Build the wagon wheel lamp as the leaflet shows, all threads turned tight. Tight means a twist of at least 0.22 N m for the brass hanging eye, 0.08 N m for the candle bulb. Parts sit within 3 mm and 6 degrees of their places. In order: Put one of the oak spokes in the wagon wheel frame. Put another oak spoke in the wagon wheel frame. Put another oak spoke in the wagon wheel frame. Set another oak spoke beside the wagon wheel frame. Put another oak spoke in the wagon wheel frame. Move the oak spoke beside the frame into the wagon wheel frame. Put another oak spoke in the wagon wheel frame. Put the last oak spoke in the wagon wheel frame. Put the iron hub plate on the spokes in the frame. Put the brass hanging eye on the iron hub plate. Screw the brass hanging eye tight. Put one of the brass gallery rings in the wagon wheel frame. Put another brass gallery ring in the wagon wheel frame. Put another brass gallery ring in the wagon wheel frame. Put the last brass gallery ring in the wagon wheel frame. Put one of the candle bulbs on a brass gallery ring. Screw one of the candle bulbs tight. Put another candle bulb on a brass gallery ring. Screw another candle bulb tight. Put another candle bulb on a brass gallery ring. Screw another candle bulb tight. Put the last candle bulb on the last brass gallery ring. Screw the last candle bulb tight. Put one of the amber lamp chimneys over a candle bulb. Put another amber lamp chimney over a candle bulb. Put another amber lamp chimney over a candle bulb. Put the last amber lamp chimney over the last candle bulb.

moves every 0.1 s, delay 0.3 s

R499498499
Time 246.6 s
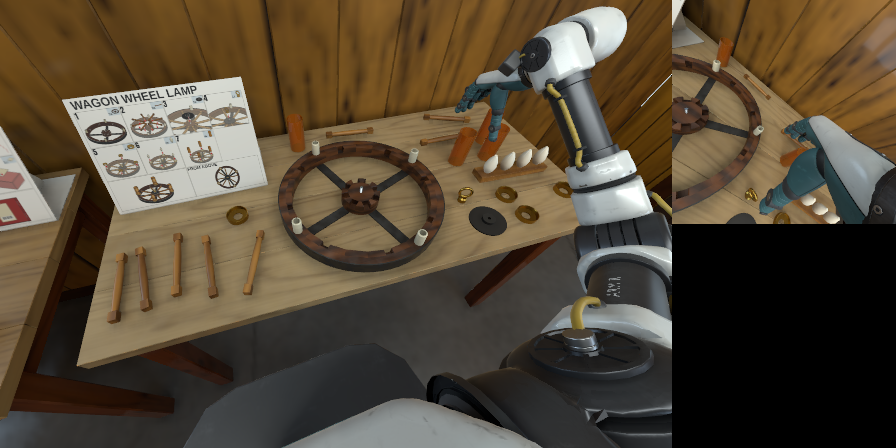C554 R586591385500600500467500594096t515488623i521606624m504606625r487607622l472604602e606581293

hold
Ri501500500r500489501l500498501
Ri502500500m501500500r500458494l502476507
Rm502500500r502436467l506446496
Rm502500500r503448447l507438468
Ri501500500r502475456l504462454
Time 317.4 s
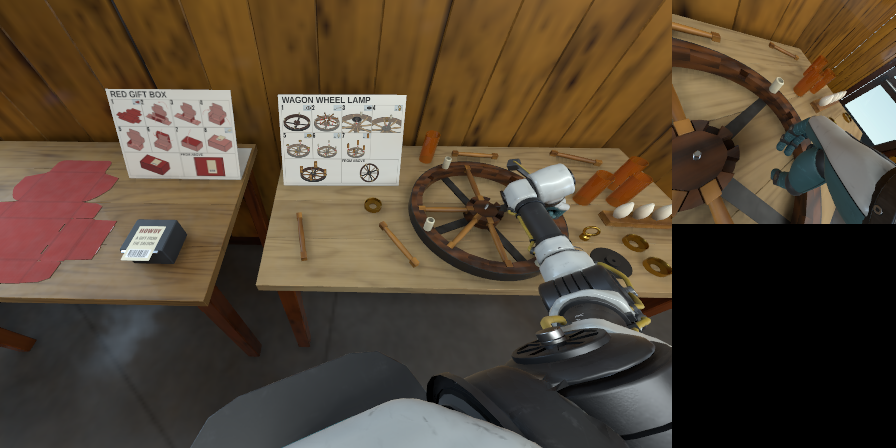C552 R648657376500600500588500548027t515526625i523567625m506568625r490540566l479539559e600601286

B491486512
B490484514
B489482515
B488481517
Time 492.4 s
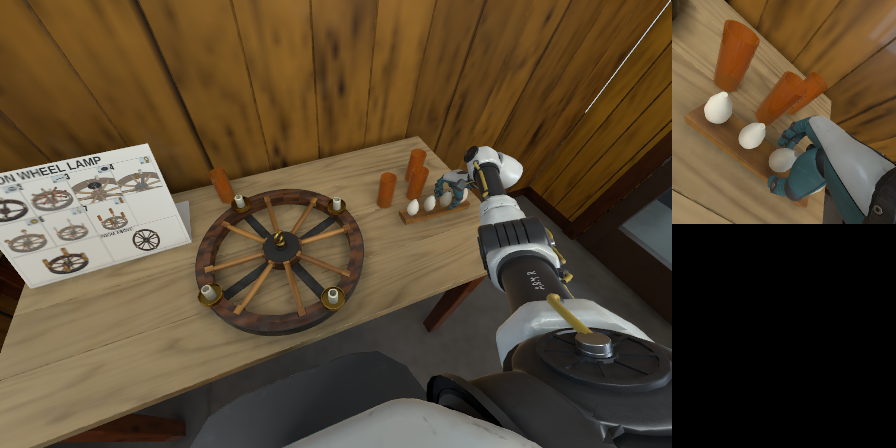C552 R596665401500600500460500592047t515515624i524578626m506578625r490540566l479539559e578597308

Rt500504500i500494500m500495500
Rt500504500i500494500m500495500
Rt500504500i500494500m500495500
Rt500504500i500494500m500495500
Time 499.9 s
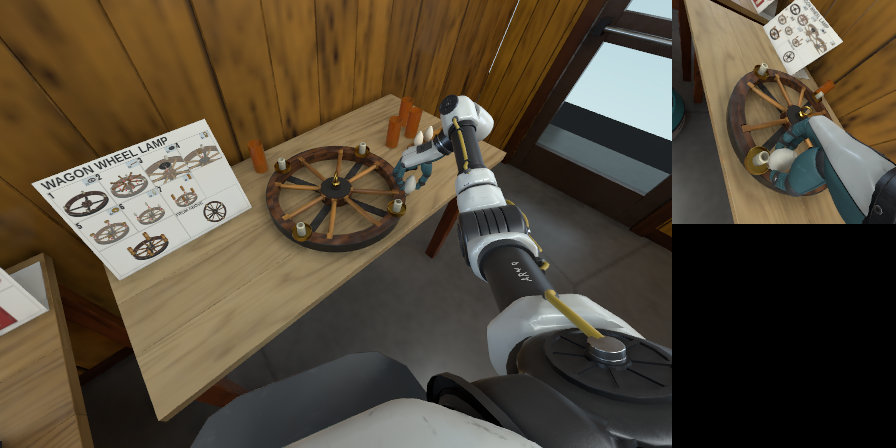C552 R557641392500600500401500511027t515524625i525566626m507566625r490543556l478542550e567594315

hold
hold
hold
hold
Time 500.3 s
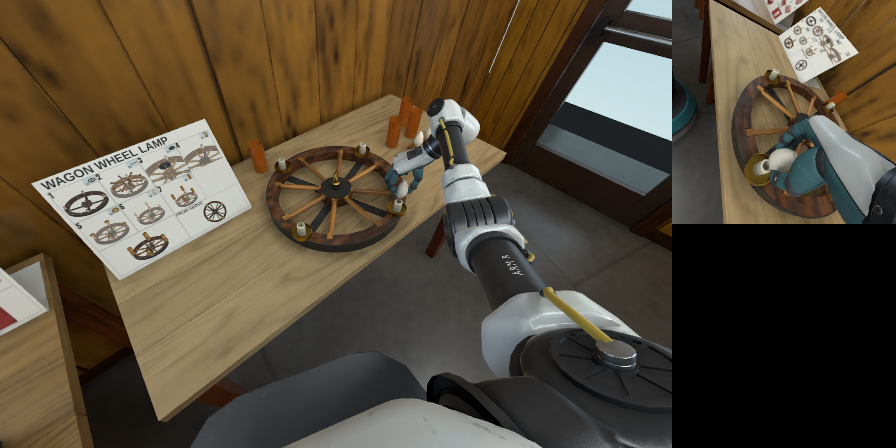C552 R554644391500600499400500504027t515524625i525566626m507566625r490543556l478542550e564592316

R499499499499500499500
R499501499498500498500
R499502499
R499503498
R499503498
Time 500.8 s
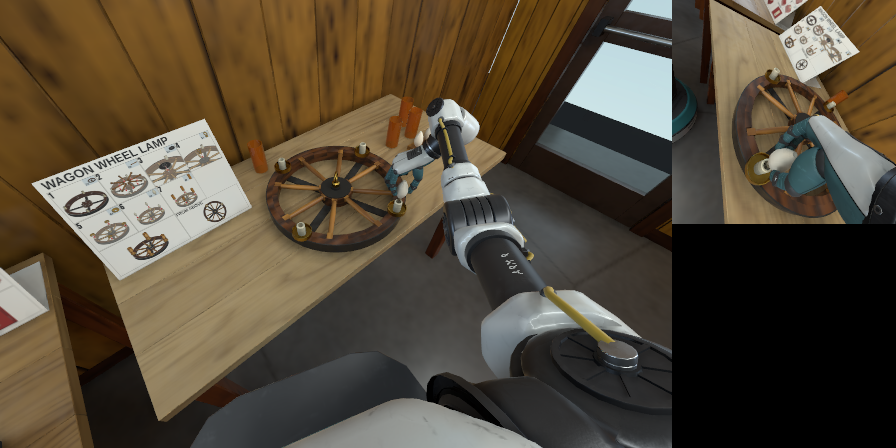C552 R554644392501600498400501504027t515524625i525566626m507566625r490543556l478542550e563591317

R499504498
R499504498
R499504497
hold
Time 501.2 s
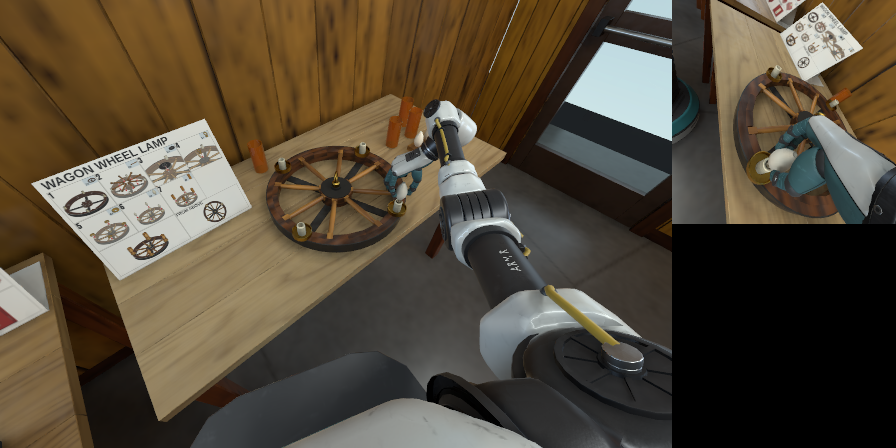C552 R554646392502600497400502504027t515524625i525566626m507566625r490543556l478542550e562590318

R499498498
hold
hold
hold
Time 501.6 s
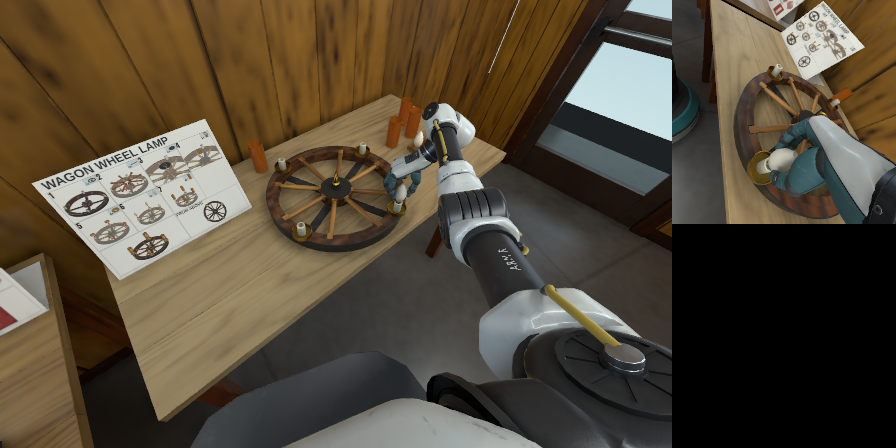C552 R554648392502600498400502504027t515524625i525566626m507566625r490543556l478542550e561590319

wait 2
R500498498501509499500
R500498498501518499500t501515496i498491497m499495498
R501498498501528499500t501516496
R501498498501535500500i498490498
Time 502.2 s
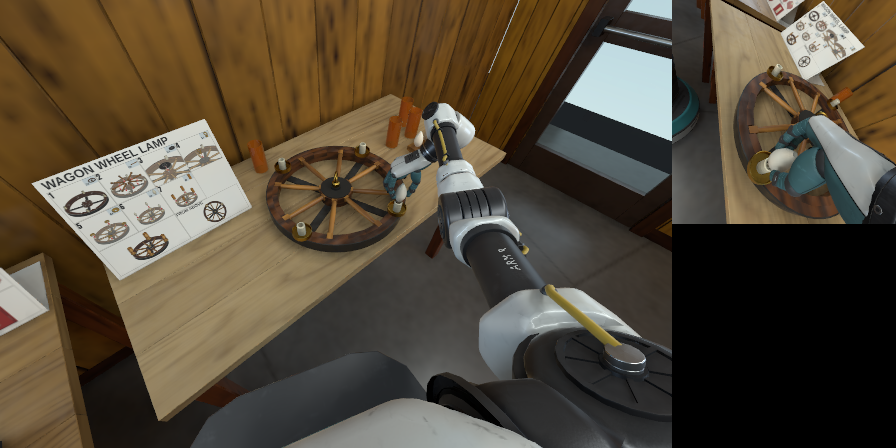C552 R554648392502600497400502504027t515524625i525566626m507566625r490543556l478542550e561589319

R500498498501539500500
R500498499501544499500
R500499499501548499500
R499499498501552499500
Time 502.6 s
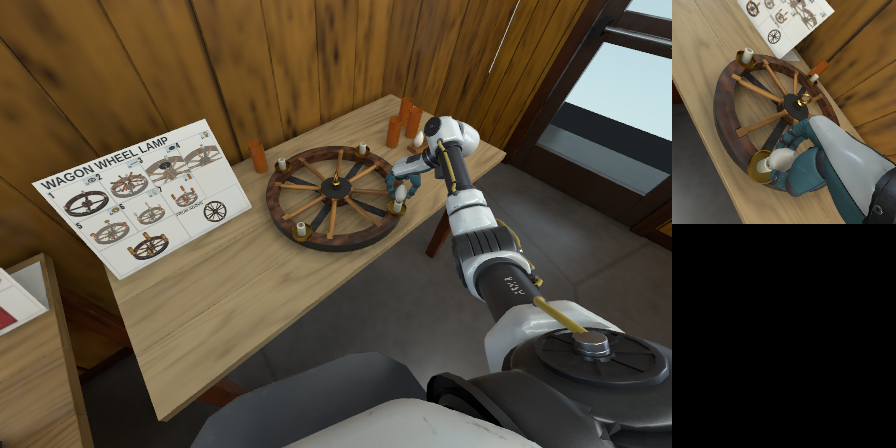C552 R554648392502600498413503550026t515524624i524566626m506566625r490543556l478542550e571606304

R499499498501554499500
R499499499501556498500
R500499499501557498500
R500499498501558498500
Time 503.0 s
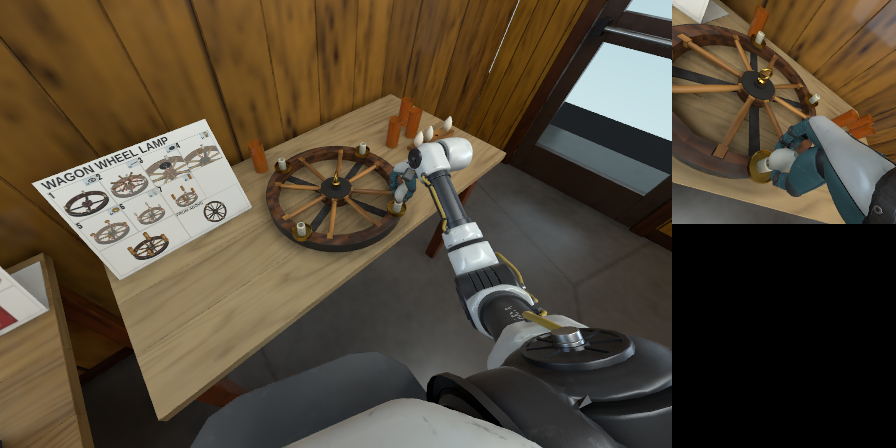C552 R555648392501600498465503594026t514525624i524566626m506566625r490543556l478542550e570617293

R500499498501558498500
R499499499500558498500
R499499498500559498500
R499498498500558498500
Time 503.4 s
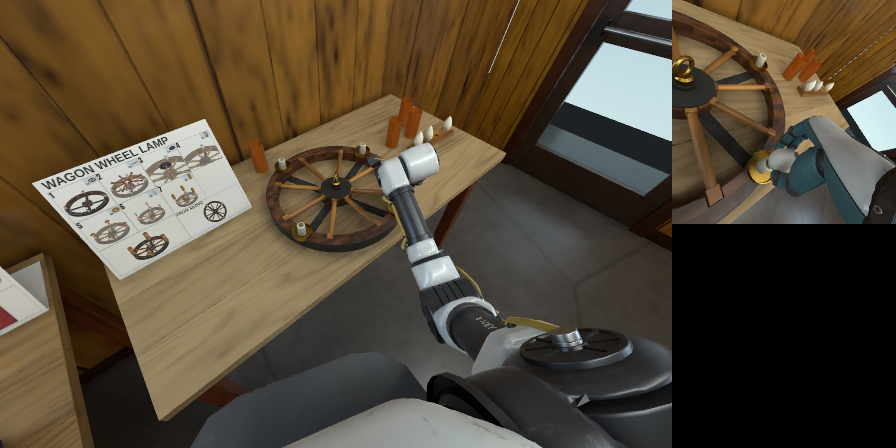C552 R555648392501600498533501594026t515524624i524566626m506566625r490543556l478542550e557621292

R499499498500556498500
R499498498500549498500
R499498498501538498500
R499498498501531499500
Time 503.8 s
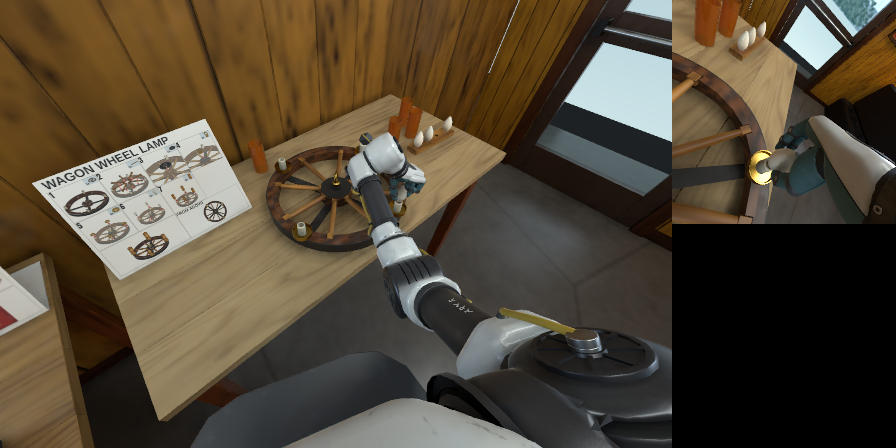C552 R555648391501600498594500533026t514524624i524566626m506566625r490543556l478542550e538611304

R500498499501528499500
R500498498500522500500
R500498498500512500500
hold
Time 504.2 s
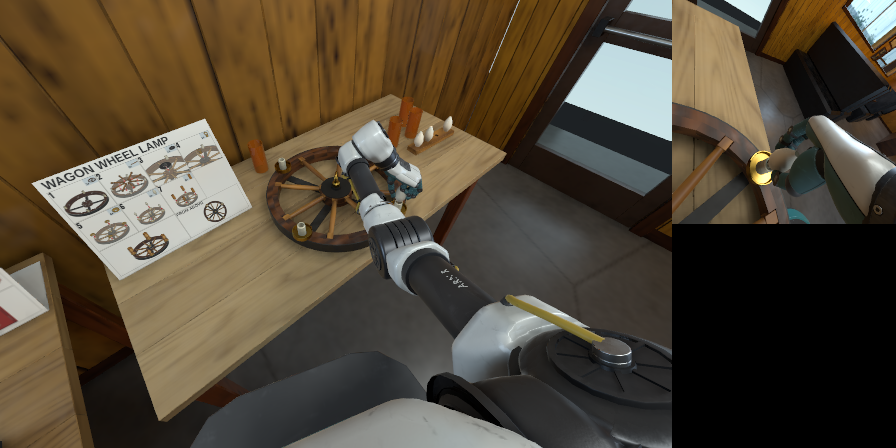C552 R555648391502600498600498491026t514525624i524566626m506566625r490543556l478542550e533601312

hold
hold
R499498499500497500500t502508498i499495498m500497499
R499498499500492500500t499500500i500499500m500500501
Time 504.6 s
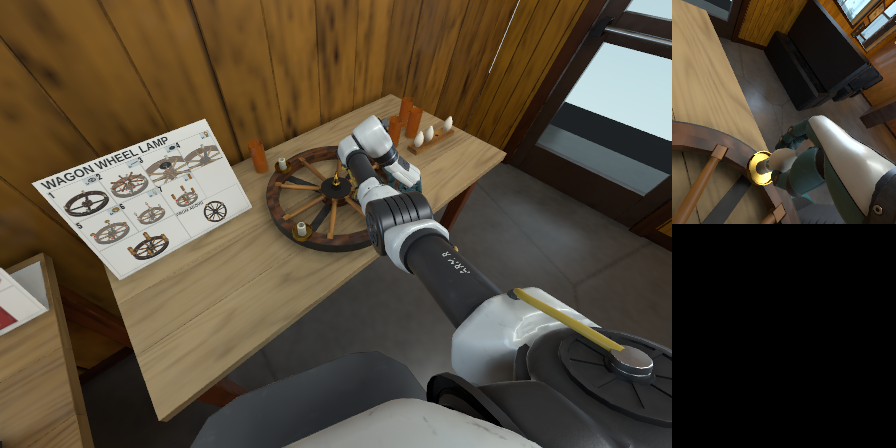C552 R555648391502600498597498475026t514524624i524566626m506566625r490543556l478542550e532592318

R499498499500482500500t500498500i500502500m500502500
R500498498499474500500t500496500i500504500m500504500
R500498498499469500500t501495500i499509499m500506499r500499502l500499501
R500498499499463501500i499507499r500497503l501498505
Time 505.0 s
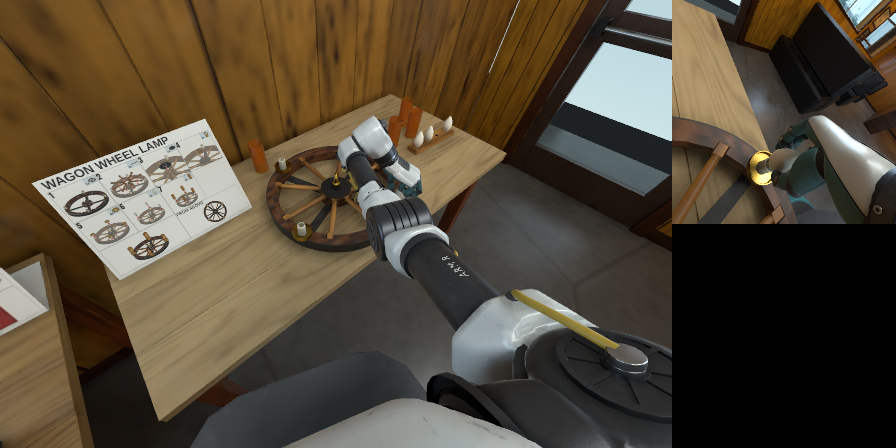C552 R555648391502600498598498483028t513523624i524567626m506567626r490543556l478542550e532594317

R499499499500454501500t501500500i500503499r500498506l500498504
R500499499499447501500r500499504l501498506
R500498498499442501500
R499497499499440502500i500499500r500500502l501499504
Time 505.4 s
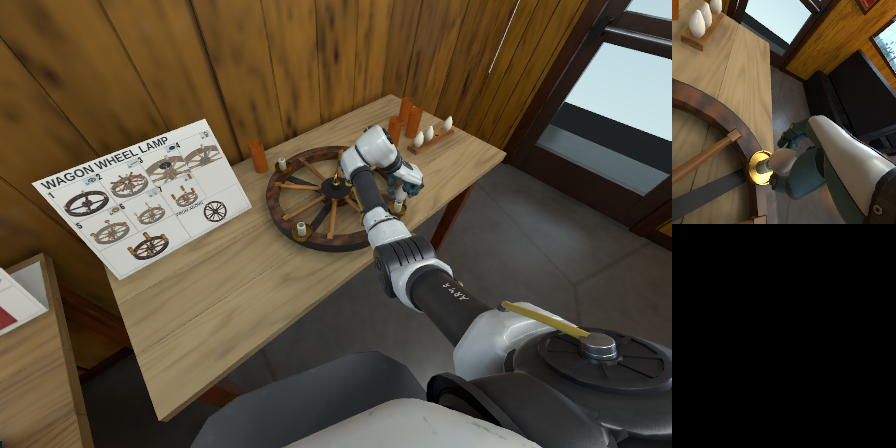C552 R555648391502600497593500537040t514519624i524574625m506573625r490540559l478540554e538612303

R499498499499441502500r500500502
R499498500499441502500r500500502
R499498500499440502500r500500502
R499497499500441502500r500500502
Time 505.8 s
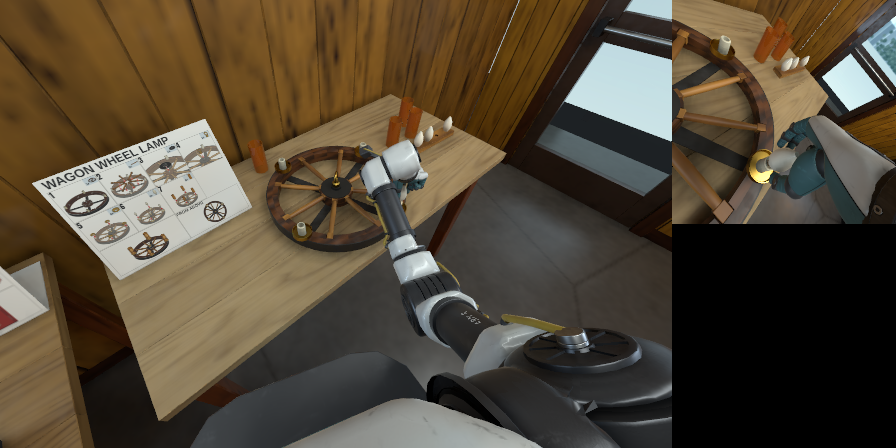C552 R555648392502600497546502589038t514520624i524573625m506573625r490540563l479539558e549620295

R499497499500444502500r500500502
R499498499499447502500
R499497500498449502500
R499497499498450502500
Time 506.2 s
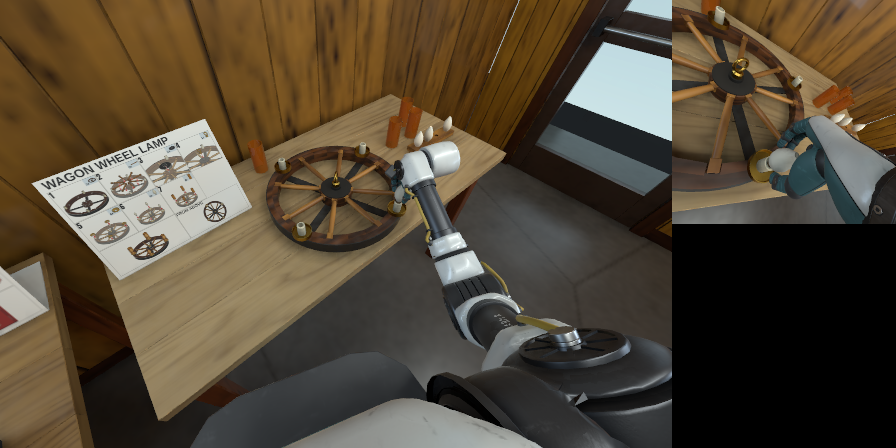C552 R555648392503600498458503591038t514520624i524573625m506573625r490540565l479539559e570616294

R499497499499456502500
R499497499500466502500
R499497498500473501500
R499497498499475501500
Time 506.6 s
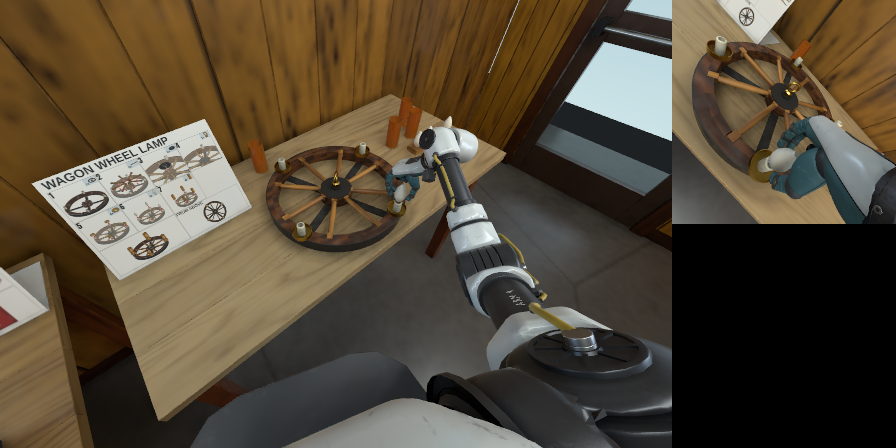C552 R554648392503600497414504551038t514520624i524573625m506573625r490540566l479539559e571608302

R499498498499476500500
R498497498500483500500
R499497497500491500500
R500498497
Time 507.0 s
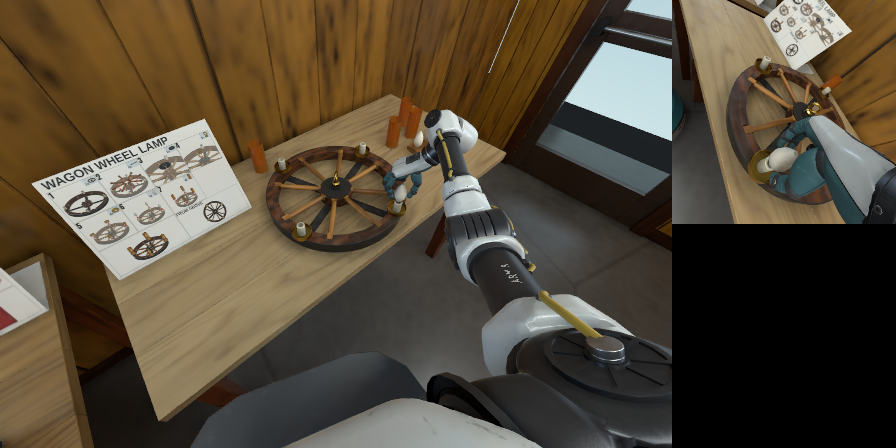C552 R554648392502600498401502511038t514520624i524573625m506573625r490540566l479539559e563593316

hold
hold
R499497498500504500500t501505500i500496500m501496500
R499498498501508500500
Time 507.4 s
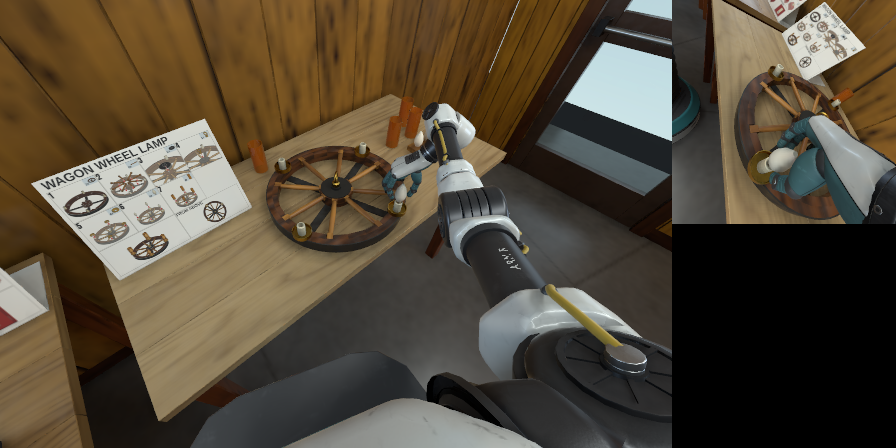C552 R554648391502600497400502503038t514520624i524573625m506573625r490540566l479539559e561589319

R500499498501516499500i500496500
R500498498501524499500t500499500i500496500m500496500
R499498498500529499500i500496500m500496501
R499498498501531500500i499500500m500496501
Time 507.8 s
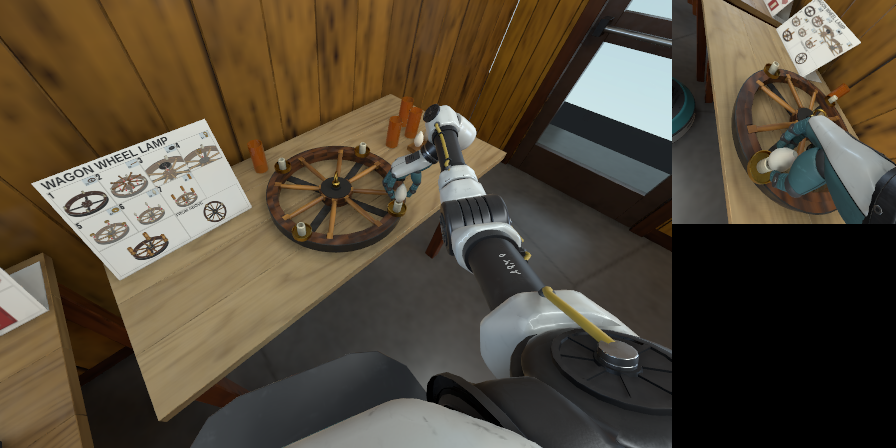C552 R555648392502600498401502510031t515523624i524569625m507570625r490540566l479539559e563592317

R499498498501538499500t501504500i499499500m499500500
R500498498501546499500t501510498i499497499m499498498r500500498l500501499
R500498498501551499500t501515497i499493498m499496497r500500497l501500497
R499499499502554499500i499492498m500494498
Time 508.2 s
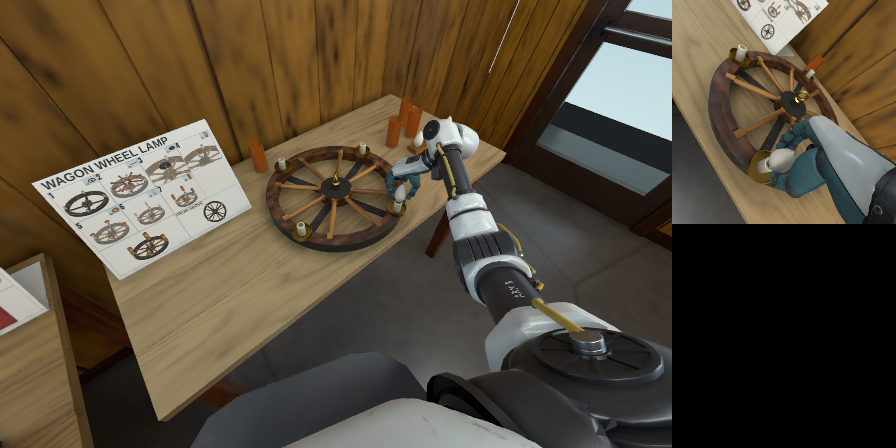C552 R554648392503600498417504555030t515522624i523568625m507567626r490540566l479539559e571607303

R499498499502556499500t501513497i499491498m500493498r500500497l501500497
R499498499501558499500r500500497
R499498499501560499500l500500498
R500498499501560498500t502513497i499492498m500494498r500500497l500500498
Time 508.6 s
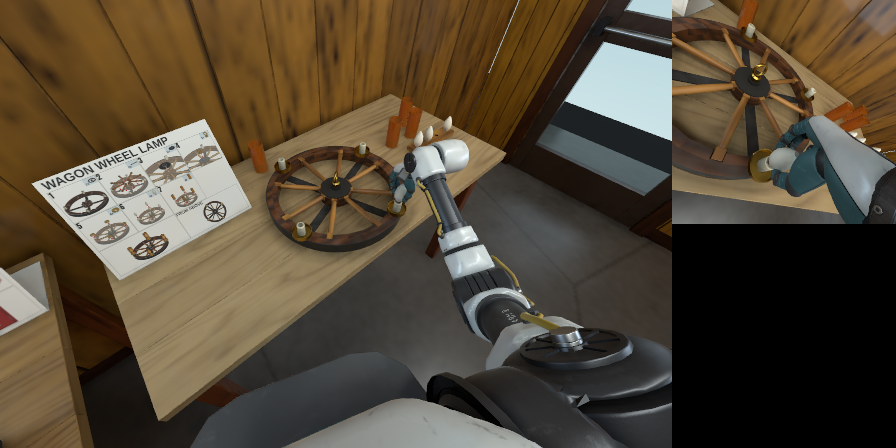C552 R555648392502600498474503597027t514525624i523567625m506567625r490540563l479539556e568618292

R500498499501560498500
R500498499501560498500r500501497l500501498
R499498499500559498500
R499498499500558497500
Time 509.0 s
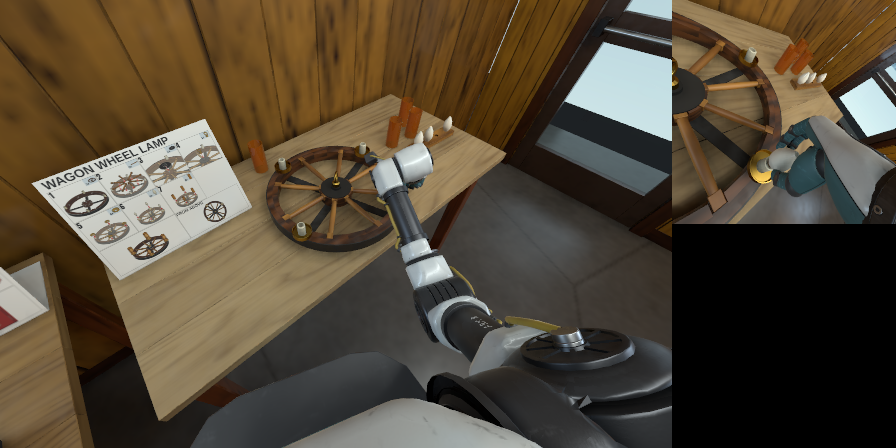C552 R555648391501600498553501585026t515525624i524567625m506566625r490540559l479539554e550620294

R499498499500552497500t502514497m500495498r500501498l500501499
R500498498500542498500
R500498498500533499500
R500498498500529499500r499501499l500501499
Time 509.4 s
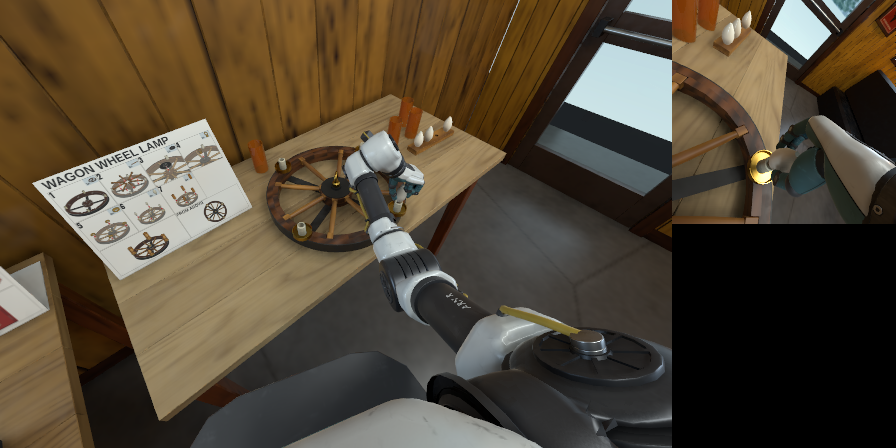C552 R555649391502600498597499523026t514525624i524567625m506566625r490541557l479540552e536609306

R500498498500526499500
R500497498499518500500
hold
hold
